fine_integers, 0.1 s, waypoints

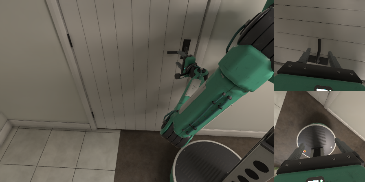R 256 -89 715, 0 0 -100, 0 -100 0, 110. L 498 -38 1031, 92 -35 -15, 12 -12 99, 62. Camera -5 720 1721, 51 -44 -74, -66 -75 -1
25588,-8888,71462,31405,-6,-30,11000,49832,-3819,103147,15320,9778,9306,6200

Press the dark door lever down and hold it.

25633,-8827,71401,31406,-5,-16,11000,50371,-4098,103062,15348,9721,9378,5700
